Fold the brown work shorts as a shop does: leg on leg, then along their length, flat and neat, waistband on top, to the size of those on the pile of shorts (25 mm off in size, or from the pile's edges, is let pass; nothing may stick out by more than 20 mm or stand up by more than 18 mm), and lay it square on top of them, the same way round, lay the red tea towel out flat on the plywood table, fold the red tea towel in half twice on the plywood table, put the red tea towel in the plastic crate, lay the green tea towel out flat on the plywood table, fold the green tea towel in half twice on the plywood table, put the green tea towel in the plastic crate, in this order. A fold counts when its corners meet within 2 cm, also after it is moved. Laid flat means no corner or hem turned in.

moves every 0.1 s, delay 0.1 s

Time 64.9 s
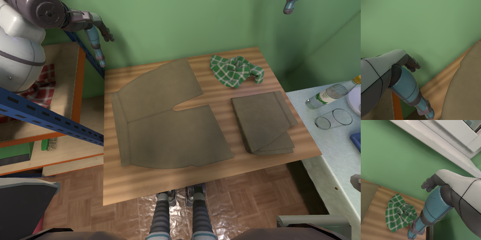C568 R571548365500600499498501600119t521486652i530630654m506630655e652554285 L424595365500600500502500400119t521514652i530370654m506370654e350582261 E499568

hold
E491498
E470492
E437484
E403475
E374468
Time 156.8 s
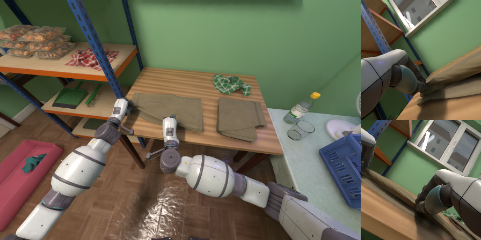C551 R487643358503564577502423564000t520549654i531565656m505559653e595638262 L423642388502564576498577436000t523451654i530432656m505440653e380633223 E500552

hold
Rt506537482i497473487m501492495 Lt503462482i498527487m502509495
Rt504523490i498485493m501501498 Lt501477490i499515493m501500498
Rt502500497i499506499m501514501 Lt499500497i499498497m500487500
Rt501486500i499510498m500519502 Lt498514499i499485500m500486500
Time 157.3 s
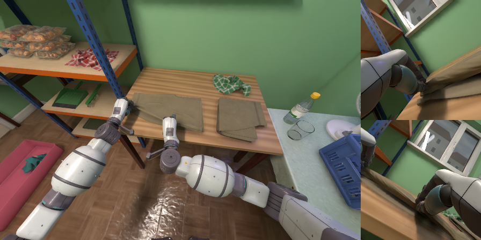C551 R487643358503564577502423564000t520550653i531567656m505561652e595638262 L423642388502564576499577436000t523450654i531431656m506437653e380633224 E500552

Rt501483500i499515499m500519502 Lt498517500i499488499m500482501
Rm500510501
Rt500495500i500506500 Lt500505500i500499499m500495501
hold
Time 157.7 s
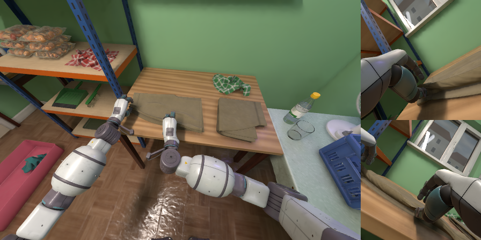C551 R487643358503564577502423564026t521535653i529581654m506581654e595638262 L423642389502564577499577436027t521466653i530418655m506418654e380633224 E500552

Ri500499500m500499500 Lt500499500i500501500
Rt500501500
hold
R500498499 L500498499500501500500
R500497498500500501500 L500497498
R500496497 L500496497
R500497496 L500497495
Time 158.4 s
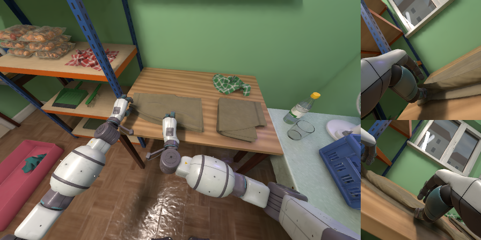C551 R487642357502564577502423564025t521535653i530581654m506581654e595638262 L423641388502564577498577436026t521465653i530419654m506419655e379633223 E500552

R500496494 L499495494
R500495491 L499495491
R500493488499500500500 L500493488499500500500
R499492485497500500500 L500493484497500500500
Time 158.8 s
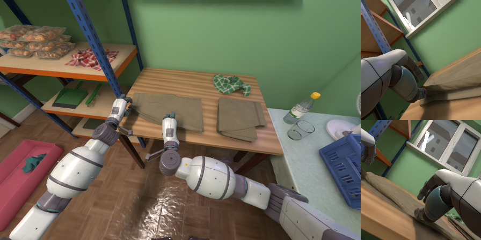C551 R487641355502564576502424564025t521535653i530581654m506581654e595638261 L423640386502564577498577436026t521465653i530419654m506419655e377632221 E500552

R499489481495500500500e499501497 L500489481495500500500
R499486478493500500500e498502498 L499486478493500500500
R499481477490500500500e495502500 L499481477491500500500
R499477477488500500500e491503502 L499477478488500501500
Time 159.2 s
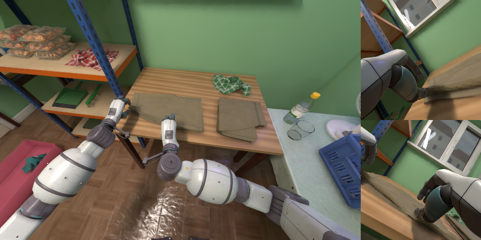C551 R487637347502569572502428569025t521535653i530581654m506581654e595639259 L423636378502569573498573431026t521465653i530419654m506419655e368625219 E500552

R499471480487501500500e486502507 L499471481486500501500
R499470484486501500500e481502511 L499469484485500501500
R500470489486500501500e478501514 L499469488486500500500
R500473492487500501500e478500515 L499474491487500500500
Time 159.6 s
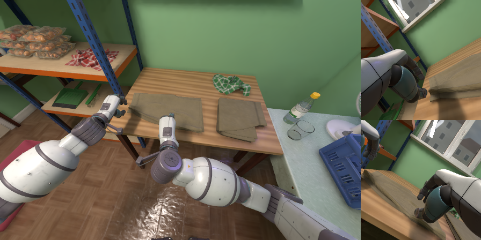C551 R486627339502581559503441581025t521535653i530581654m506580654e590640261 L423625370501580559498559420025t521465653i530419654m506419655e351606224 E500552

R500480495490500500500 L500480495490500500500
R499487497494500499500 L500487498494500500500
R500495499 L500495499497500500500
hold
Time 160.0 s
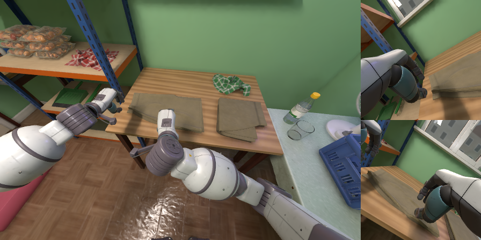C551 R486619336501588547503453588025t521535653i530581654m506581654e583640266 L422617366501588548498548412025t521465653i530419654m506419655e345594230 E500552

hold
R497501507498500501500t500498500i500502500m500502500 L500500506498500500500t500501500i500498500m500499500
R495502514495500501500t500495500i500505500m500505500 L501501513495500500500t500505500i500495500m500495500
R492504523493500500500t500492500i500508500m500509500 L502503520493500500500t500508500i500492500m500492500e505499526
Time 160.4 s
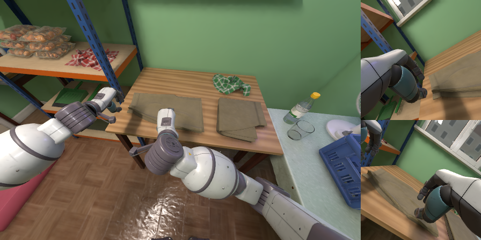C551 R486618336501589546503454589026t521535653i530581654m506581654e582640267 L422617367501589546498546411026t521465653i530419654m506419655e345593232 E500552

R491506528491500500500t500490500i500510500m500510500 L502506523491500500500t500510500i500490500m500490500e508500530
R490508530490500501500t500489500i500511500m500511500 L502507524490500501500t500511500i500489500m500489500
R490508529490500501500t500490500i500509500m500509500e483494517 L502508523490501500500t500510500i500491500m500491500
R490510527491500501500e484494516 L502509522490501500500
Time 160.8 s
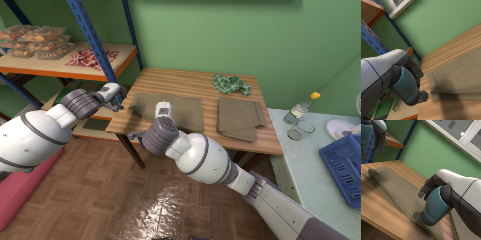C551 R482621346501594535503465594048t521524653i530593654m506593654e575638272 L423619375501594535498535407048t521476653i530407654m506407655e348594243 E500552

R491510528491500501500e484494515 L501510522491500500500
R491512527490500501500e483494513 L502512521491500501500i500499500
R492513527491500500500 L502513521490500501500
R492513526491500500500 L501513521491500500500
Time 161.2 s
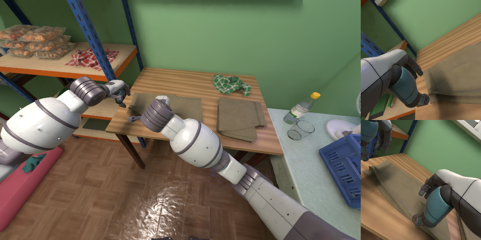C551 R478625357501598521503479598060t521518653i530598654m506598654e568636279 L424624383501598522497522403060t521482653i530402654m506402655e353596255 E500552

R491515526492500501500 L501515520491500500500
R491515527492500501500 L501518520492500500500
R492518527492500501500 L501520520492500500500
R494520522493500501500e491494509 L501524516493500501500
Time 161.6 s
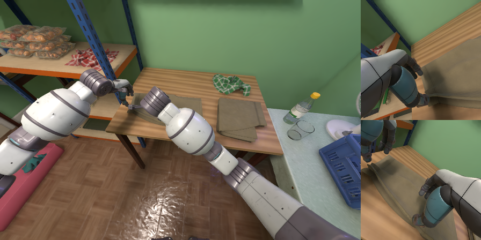C551 R475631367501600509504491600060t521518653i530598654m506598654e561633284 L425630391501600509496509400060t521483653i530402654m506402655e360598265 E500552

R496522515494500501500 L500523511494499501500
R498522506 L500524504
R499522500 L500521499499500500500
R499519497 L499519496
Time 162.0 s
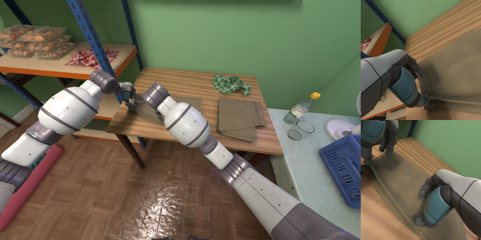C551 R473640373500600499504501600060t521518653i530598654m506598654e558632285 L425640395500600500497500400060t521483653i530402654m506402655e365600270 E500552

R499514496 L500513496
R499508497 L500508498
hold
hold
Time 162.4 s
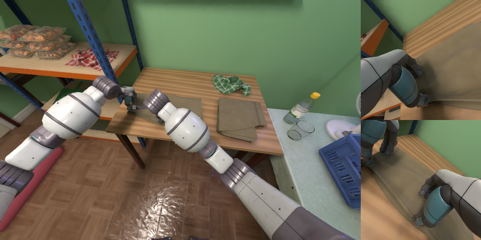C551 R472646372500600500504500600060t521518653i530598654m506598654e559634282 L425646394500600500497500400060t521483653i530402654m506402655e366603269 E500552

Lt501500500
R500500500
hold
L500500499
R500500497 L500500497
R500500494 L500500494
R500500491 L500500491
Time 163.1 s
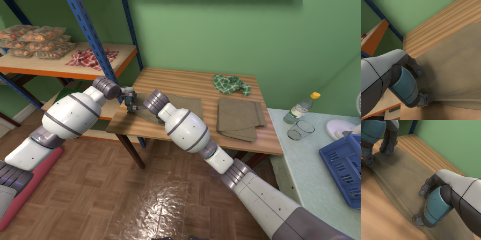C551 R472646372499600500504500600060t521518653i530598654m506598654e559634282 L425646394500600500497500400060t521483653i530402654m506402655e365602268 E500552

R500500490 L500500490
R500500490499499499500 L500501489
R500500490 L500501489e493496494
R500500490 L499500489
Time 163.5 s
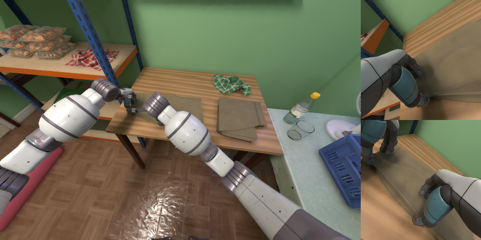C551 R472646368500600500503500600060t521517653i530598654m506598654e559635280 L425646390500600501497501400060t522483653i530402654m506402655e364602266 E500552

R500501489 L499499489
R500500489e504502496 L500500489
R500500489e504502497 L500500489
R500500490 L500500490
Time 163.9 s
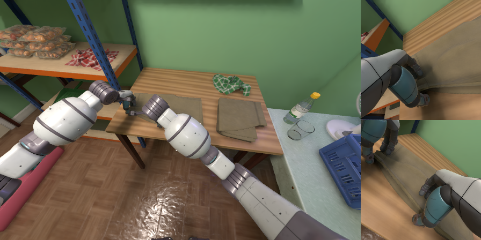C551 R472646364500600500503500600060t521517653i530598654m506598654e560636278 L425646386500600501497501400060t522483653i530402654m506402655e361601262 E500552

R499501490 L499500490
R499500490 L500500489
R500500489 L500500489
R500500489 L500501489
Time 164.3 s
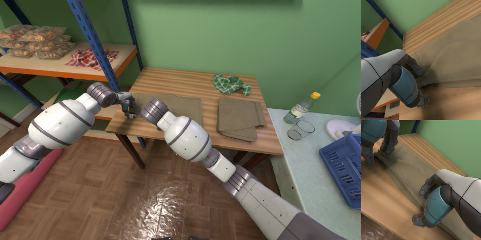C551 R472646359500600500503500600060t521518653i530598654m506598654e561638277 L425645381500600501497501400060t522483653i530402654m506402655e359600259 E500552

R500500489 L499500489
R499500489 L499500488
R499500489 L499499488
R499500489 L500499489
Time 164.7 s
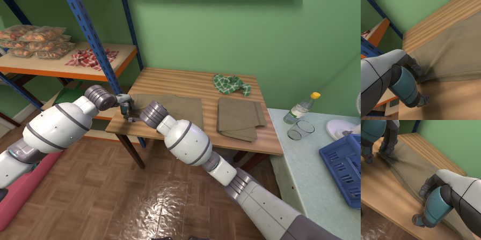C551 R472646355500600500503500600060t521518653i530598654m506598654e561639274 L424646377500600501497501400060t522483653i530402654m506402655e356600256 E500552

R500500489 L499499490499499500500
R500501489 L499499490
R499500490 L499499490
R499499490e503501498 L500499490
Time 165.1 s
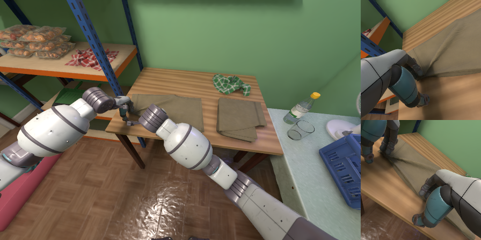C551 R472646350500600500503500600060t521518653i530598654m506598654e562640272 L424645372500600500497500400060t522483653i530402654m506402655e354599253 E500552

R499498491 L500498491
R500497491 L500496491
R500495492 L500494492
R500493492 L500493491
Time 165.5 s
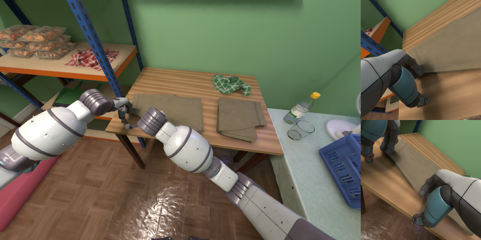C551 R472646347500600500503500600060t521518653i530598654m506599654e563641271 L424644368500600500497500400060t522483653i530402654m506402655e353598250 E500552

R500492492 L500493492
R500492492 L500493493
R500492494 L500493494
R500494496 L500494496
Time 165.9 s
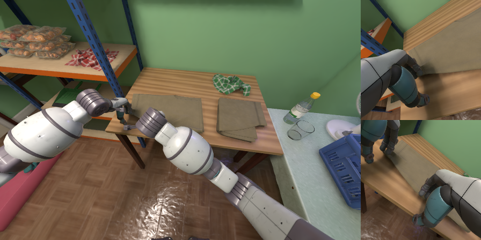C551 R472643343500600500503500600060t521517653i530598654m506599654e562641270 L424641365500600500497500400060t522483653i530402654m506402655e351596249 E500552

R499496498 L500496497
L500498499
hold
hold
